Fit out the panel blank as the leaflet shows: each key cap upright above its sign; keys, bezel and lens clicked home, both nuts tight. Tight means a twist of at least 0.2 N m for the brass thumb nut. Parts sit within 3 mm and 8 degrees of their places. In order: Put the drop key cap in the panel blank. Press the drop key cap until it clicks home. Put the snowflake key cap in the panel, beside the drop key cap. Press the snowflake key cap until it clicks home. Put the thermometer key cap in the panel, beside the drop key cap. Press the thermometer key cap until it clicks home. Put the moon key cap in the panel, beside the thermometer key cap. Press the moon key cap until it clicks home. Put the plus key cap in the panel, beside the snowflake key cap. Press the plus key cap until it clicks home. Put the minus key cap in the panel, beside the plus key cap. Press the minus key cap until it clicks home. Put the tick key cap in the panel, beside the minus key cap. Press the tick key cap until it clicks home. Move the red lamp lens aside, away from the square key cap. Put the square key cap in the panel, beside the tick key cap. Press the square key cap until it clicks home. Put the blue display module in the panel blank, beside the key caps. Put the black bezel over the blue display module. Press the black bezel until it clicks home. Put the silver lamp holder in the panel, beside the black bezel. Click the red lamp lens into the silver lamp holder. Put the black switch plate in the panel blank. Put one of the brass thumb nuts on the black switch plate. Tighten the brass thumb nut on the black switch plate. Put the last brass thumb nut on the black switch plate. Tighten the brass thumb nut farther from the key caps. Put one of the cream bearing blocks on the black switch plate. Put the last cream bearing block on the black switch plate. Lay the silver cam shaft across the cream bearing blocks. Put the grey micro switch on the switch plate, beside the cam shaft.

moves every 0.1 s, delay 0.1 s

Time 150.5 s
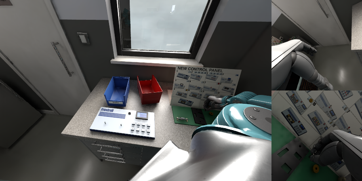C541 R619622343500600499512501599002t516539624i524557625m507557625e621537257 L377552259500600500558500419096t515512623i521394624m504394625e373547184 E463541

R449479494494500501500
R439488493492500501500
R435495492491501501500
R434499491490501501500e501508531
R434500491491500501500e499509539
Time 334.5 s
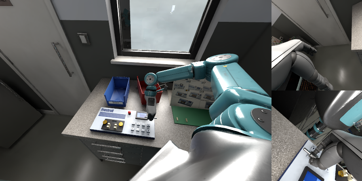C541 R515618324501600500484500401005t515531624i516559626m507545563e574543334 L377553260500600500558500419096t515512623i521394624m504394625e373548184 E463541

R436500492e443502515
R436500492e443505510
R437501491e443505505
R440502491e443505501
R444504493e447506496
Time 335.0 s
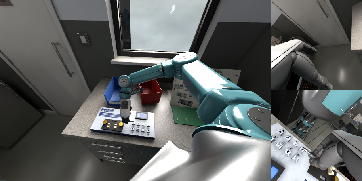C541 R481618320501600500485500401006t515531624i516559626m507545562e543545340 L377553260500600500558500419096t515512623i521394624m504394625e373548184 E463541

R456509495e458509494
R469512496
R485510498
R495503500
hold
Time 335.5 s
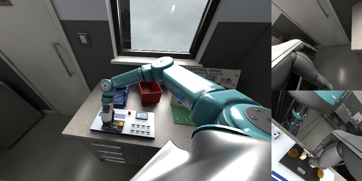C541 R464622317501600500484500401006t515531624i516559626m507545562e529549338 L377553260500600500558500419096t515512623i521394624m504394625e373548184 E463541

hold
hold
R500501500
R500503500500501501500
R500505500
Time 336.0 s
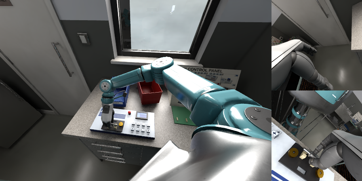C541 R464623317500600500484500401006t515531624i516559626m507545562e530549338 L377553260500600500558500419096t515512623i521394624m504394625e373548184 E463541

R500505500
R499505500
R499506500
R500506500
R501505500
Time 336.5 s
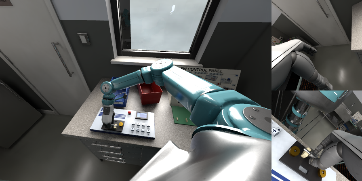C541 R464626317499600500483500401006t515531624i516559626m507545562e529551337 L377553260500600500558500419096t515512623i521394624m504394625e373548184 E463541

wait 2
Rt502512497i502488496
R500501500t501505499i501495499
Rt500499500i500501500
R500500500t500499500i500501500
Rt500498500i500502500
